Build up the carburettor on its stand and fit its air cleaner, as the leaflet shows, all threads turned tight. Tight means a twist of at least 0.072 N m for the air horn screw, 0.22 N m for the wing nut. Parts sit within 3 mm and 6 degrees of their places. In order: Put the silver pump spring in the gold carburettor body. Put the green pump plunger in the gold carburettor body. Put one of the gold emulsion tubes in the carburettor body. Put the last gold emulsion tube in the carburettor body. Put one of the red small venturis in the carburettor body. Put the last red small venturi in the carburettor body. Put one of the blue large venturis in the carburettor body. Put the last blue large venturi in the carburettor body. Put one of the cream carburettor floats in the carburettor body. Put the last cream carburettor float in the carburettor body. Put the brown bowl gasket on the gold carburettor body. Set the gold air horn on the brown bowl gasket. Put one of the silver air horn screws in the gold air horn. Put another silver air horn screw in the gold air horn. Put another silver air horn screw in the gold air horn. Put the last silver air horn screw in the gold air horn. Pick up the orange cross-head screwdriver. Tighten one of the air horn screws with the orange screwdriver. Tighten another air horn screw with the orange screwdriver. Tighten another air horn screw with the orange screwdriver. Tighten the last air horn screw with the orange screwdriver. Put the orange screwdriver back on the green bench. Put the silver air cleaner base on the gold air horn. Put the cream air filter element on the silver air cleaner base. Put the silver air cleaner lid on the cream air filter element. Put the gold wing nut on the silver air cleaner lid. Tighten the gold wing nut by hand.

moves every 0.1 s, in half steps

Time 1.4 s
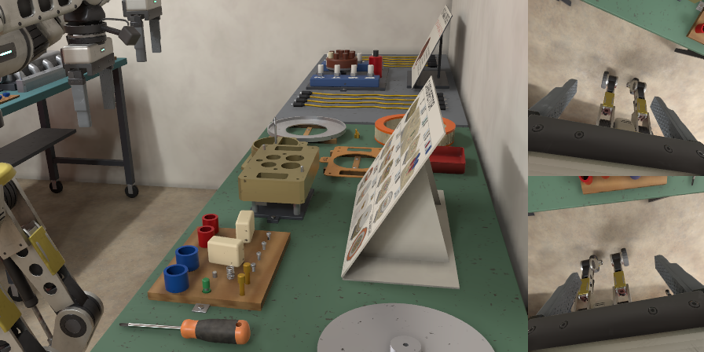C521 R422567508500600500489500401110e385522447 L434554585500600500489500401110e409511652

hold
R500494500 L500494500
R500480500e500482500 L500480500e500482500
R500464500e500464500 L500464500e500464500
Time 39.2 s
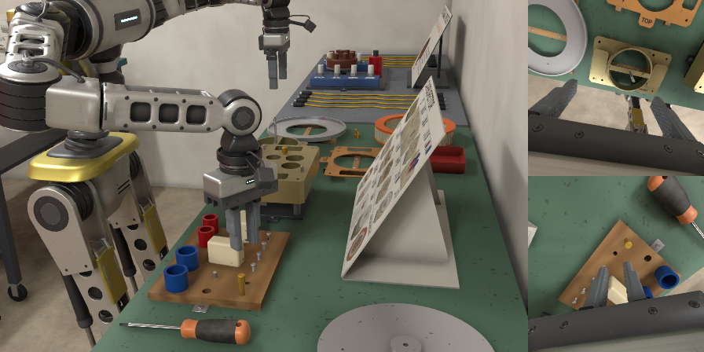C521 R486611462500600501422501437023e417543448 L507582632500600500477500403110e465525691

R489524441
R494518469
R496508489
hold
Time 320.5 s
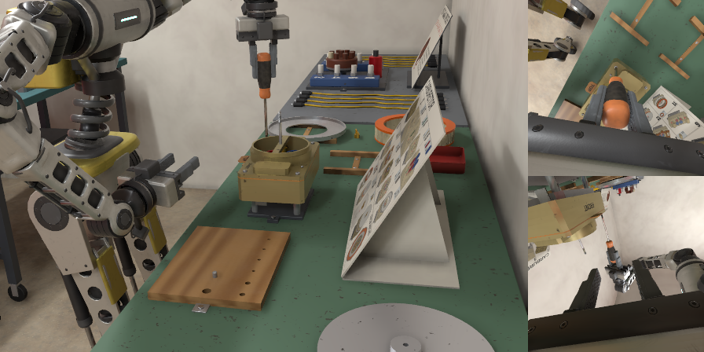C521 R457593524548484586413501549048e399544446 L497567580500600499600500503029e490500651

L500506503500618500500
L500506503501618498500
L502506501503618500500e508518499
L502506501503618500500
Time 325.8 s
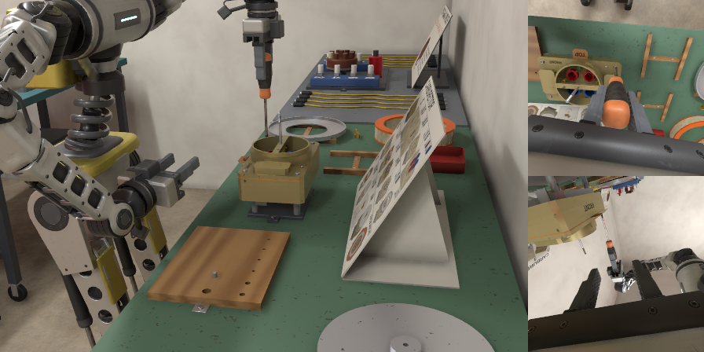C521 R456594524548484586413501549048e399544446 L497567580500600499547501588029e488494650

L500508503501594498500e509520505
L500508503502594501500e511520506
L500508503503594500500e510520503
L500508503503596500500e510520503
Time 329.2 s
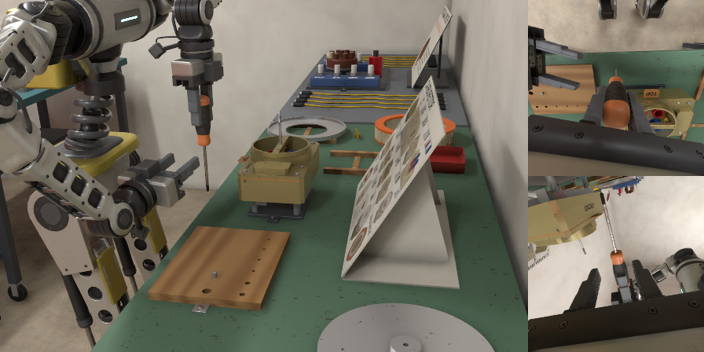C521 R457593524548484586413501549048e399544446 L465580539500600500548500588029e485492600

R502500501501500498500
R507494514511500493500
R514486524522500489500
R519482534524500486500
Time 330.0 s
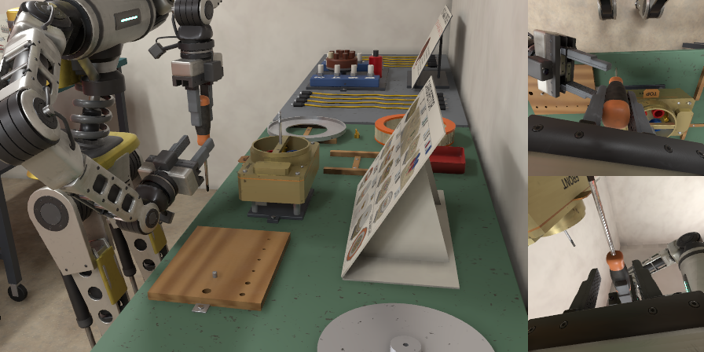C521 R464587536545464582413501549048e411554450 L465580539500600500548500588029e485492600

R516486531
R510492519
hold
hold
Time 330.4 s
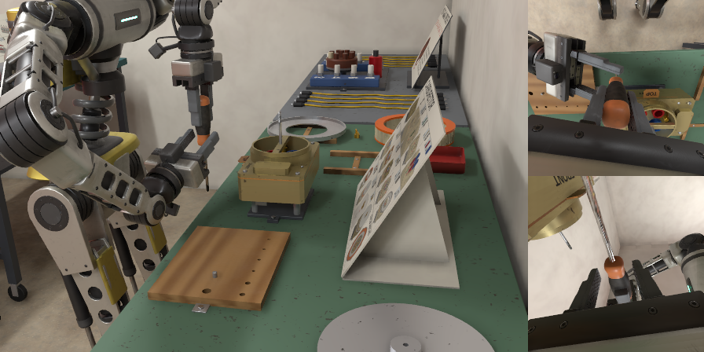C521 R465586540545464582413501549048e414555451 L465580539500600500548500588029e485492600

R498500499500500500466
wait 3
R500500500
hold
hold
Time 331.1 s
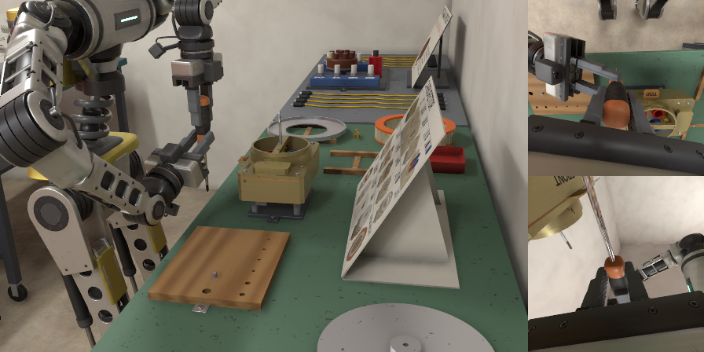C521 R465586540545464582413501549027e413555450 L465580539500600500548500588029e485492600

L500500500500500500521
hold
hold
hold
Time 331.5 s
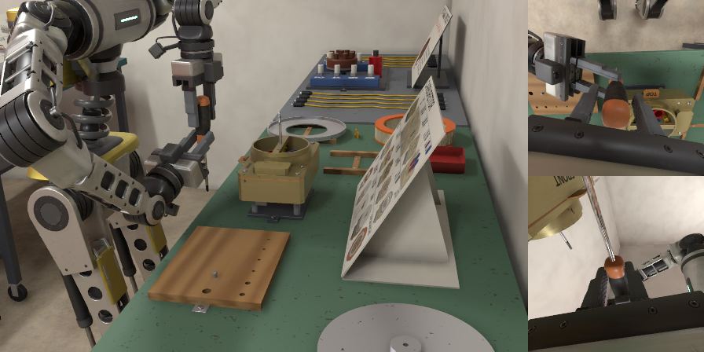C521 R465586540545464582413501549027e413555450 L465580539500600500548500588050e485492600

L500486500
L500458500
L505436507500504500500
L510426519500510500500
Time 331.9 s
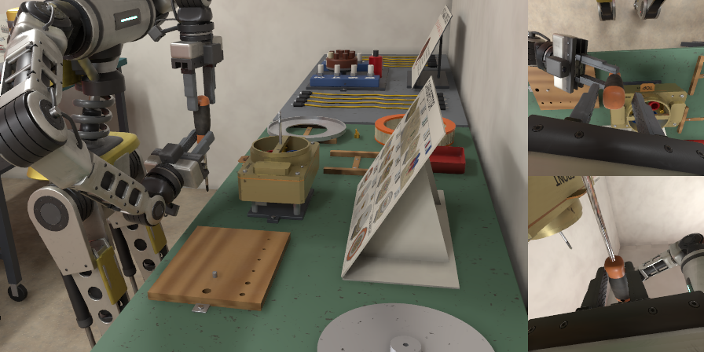C521 R465586540545464582413501549027e413555450 L466570540500600500550500586050e484489604

R502498491497502503500 L521440543500520500500
R504494473494508511500 L534472572500534500500
R508504447489518522500 L543494590500544500500
R510524418482528534500 L545502594503546500500e520514599
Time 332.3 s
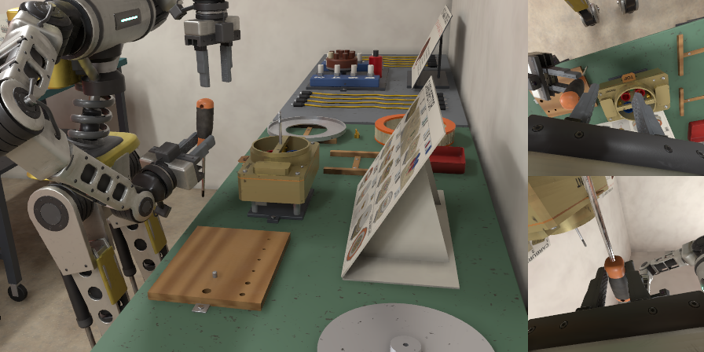C521 R467587531557476579418494557027e407550448 L473564557500600499572501570050e488488622

R511540398479534542500 L545502594503546500500e512518603
R509544391479536542500 L545500594500546500500e506526606
R508544393479534542500 L545500594500546500500
R509544391477534543500 L545500594501546498500
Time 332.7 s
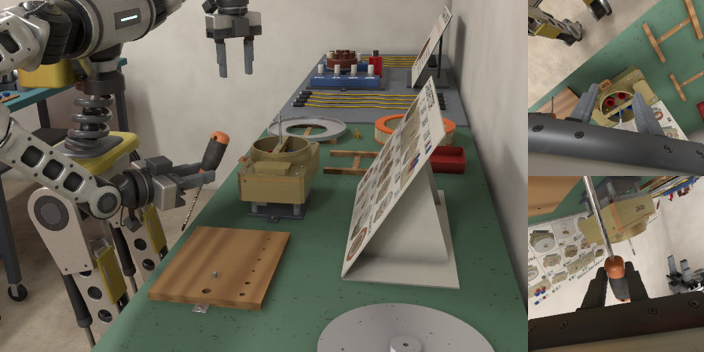C521 R469597507578511562440483578027e388538446 L483564578500600499591500541050e489494646

R508546390477536543500 L545500594503546500500
R503546389476536542500 L545500594502546501500
R502544390476534542500 L544500591500546500500
R502542390479534542500e468492510 L544500588501546498500e460536581
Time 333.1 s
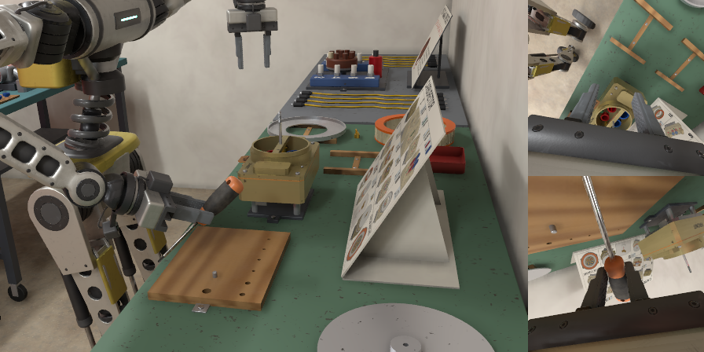C521 R470607483581547535469484594027e376531448 L493564598500600499600500507050e483504668

R501536405481530536500e471508510 L537500577503538500500e462528562
R498524433487522525500 L527500553503526500500
R499516458492514516500e481520510 L518498535500518500500
R498516465493512515500e488522508 L516500531500516500500
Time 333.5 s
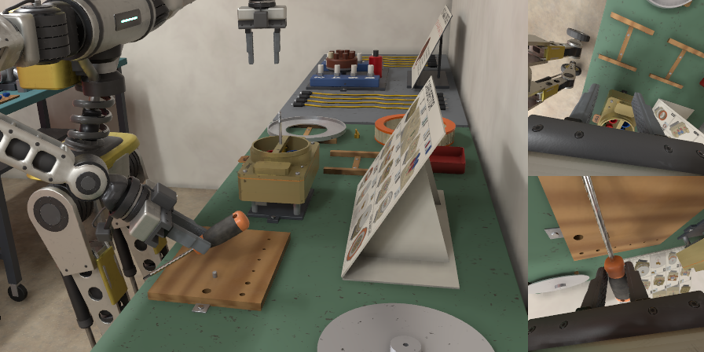C521 R470612469575564517487488598027e371534450 L498564610500600500599500487050e476510678

R498514465491510514500 L514500530500516500500
R499512463491510514500 L514500530501516498500
R499518450489514520500 L521500541501520498500
R498528421483524530500e537488484 L533498564500530500500
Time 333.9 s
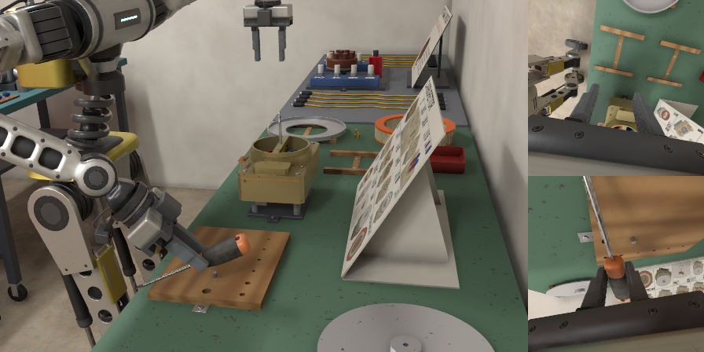C521 R470616458566575504499495600027e372536450 L502564619500600500596500472050e472513683

R494534397478532539500 L537500577500536500500
R495536390479536542500 L532502568502534501500
R495534402480532538500e570496485 L522500546502524501500
R496536435484520526500e554506490 L511500522500512500500e495510506
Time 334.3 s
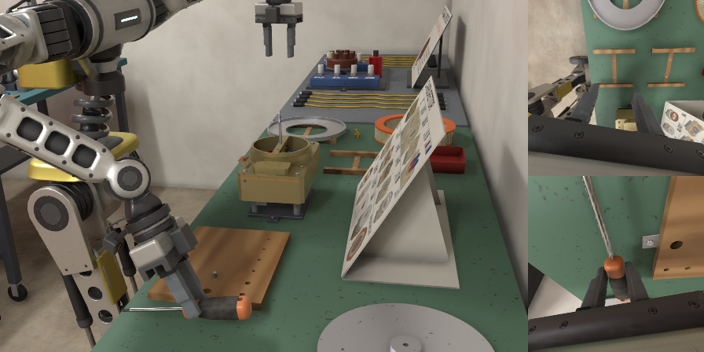C521 R469624436540589478521514597027e386534446 L508564631499600500588500452050e466518689

R497530466491510514500 Le496498502
R497518487
R501502496500502500500
hold
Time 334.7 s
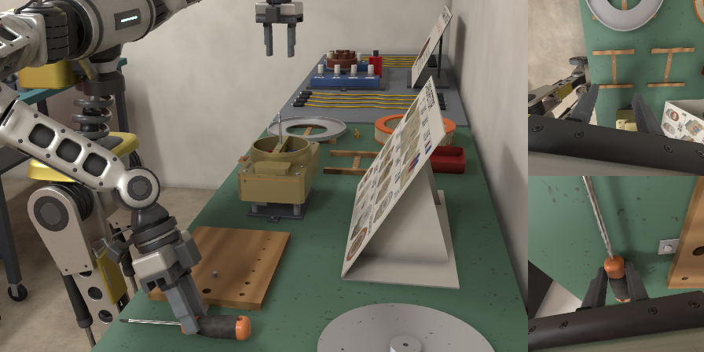C521 R469627434536590475524517596027e391535445 L508564632500600500588500452050e465518689

R500500500500500500500
R500502500
R499506502
R499510502
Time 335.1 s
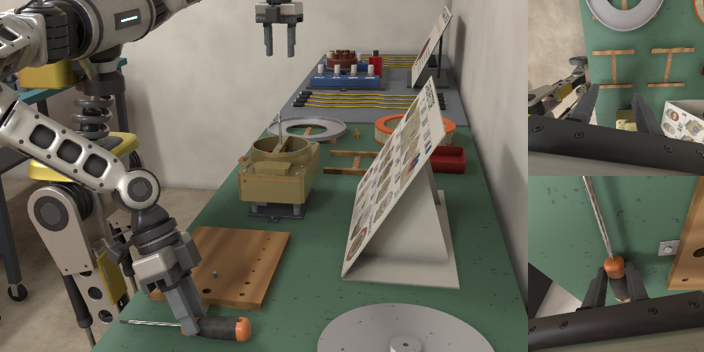C521 R469628434536590475524517596027e391535445 L508564632500600500588500452050e466518689

R500512500
R500510500
R500500500
hold
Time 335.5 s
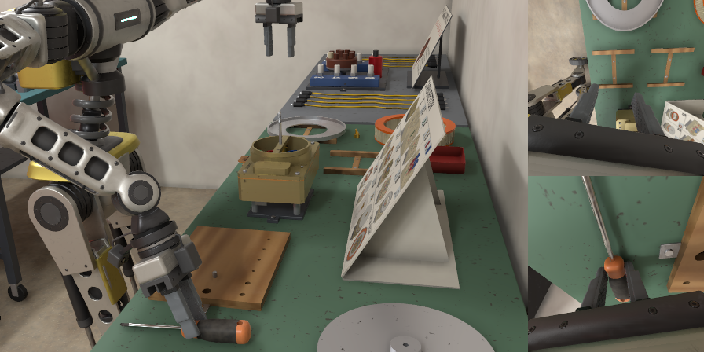C521 R469629434536590475524517596027e392535445 L508564632500600500588500452050e466518689

hold
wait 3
R500500500499500502519 L500518518500498500500
R500496500 L500540538500494500505
R502480504499494502500 L498556556500492500500
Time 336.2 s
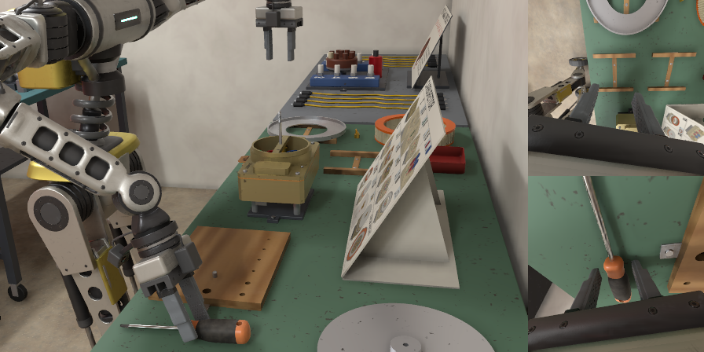C521 R469629434536590475524518596046e392535445 L508568636500600500589500454051e463521691

R501462508499486502500 L498566566500492500506
R502460520495468503500 L498570568500490500500
R504466529492450506500 L499572571500490500503
R505468532490442510500 L500572570500490500500
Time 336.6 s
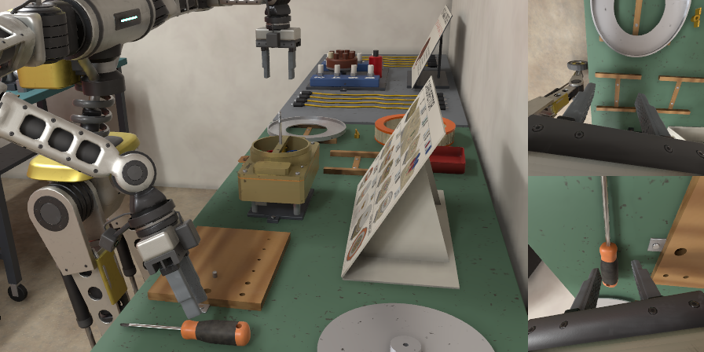C521 R469621438539590480500522598046e386534446 L508584651500600500592500460060e452530697

R503468534488442508500 L500572570500490500503
R505468535489442507500 L499570571501490498500
R503470534491440508500 L497570570501490498503
R503470534490440510500 L498570568500490500500
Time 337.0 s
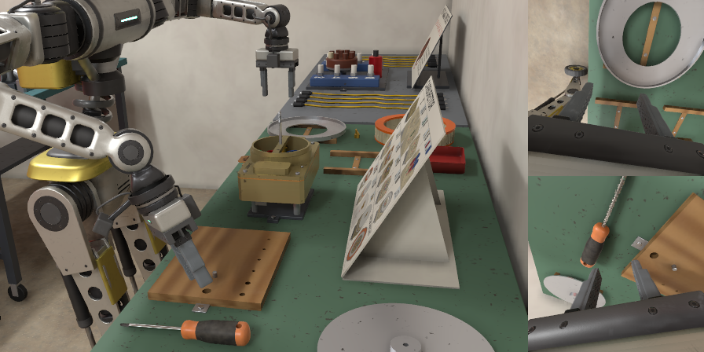C521 R470614445540591490456528585046e383533447 L507600666500600500595500467066e444534699

R503470534488442508500 L500570570500490500503
R503470534489440507500 L500570570500490500500
R502468533491440508500 L498568566500492500500
R501468534490442510500 L499558548501494498500
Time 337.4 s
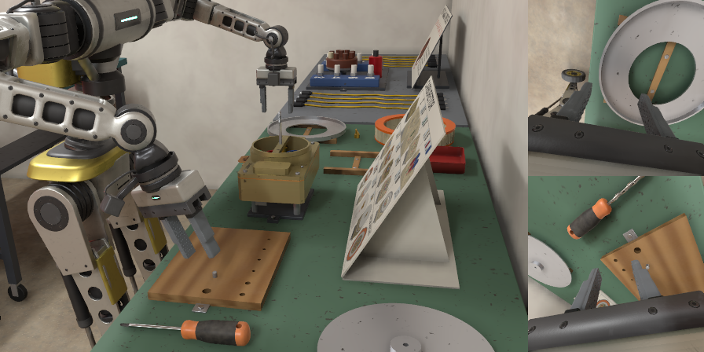C521 R470607453536593500422530555046e382533447 L507615682499600499597500474069e442535700

R501470534488442508500 L502544530501496498500
R502470533488440508500 L501522514
R502470533490440510500 L499506504
R500468531491442508500
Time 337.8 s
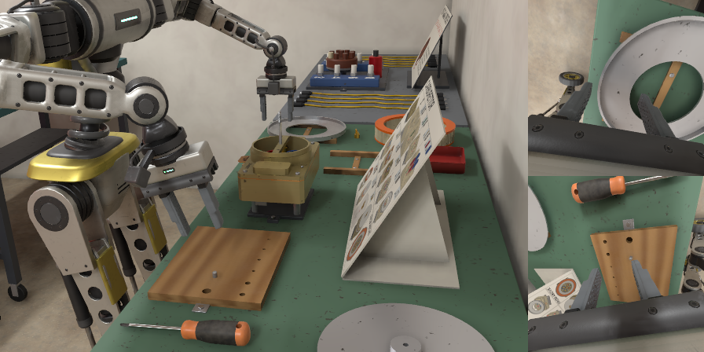C521 R470600460529596506405528512046e385532446 L507622686500600500597500476069e443534699

R500468531491442508500
R500470531490442510500
R500470531488442508500
R500470531489442507500e529486496 Le499500502
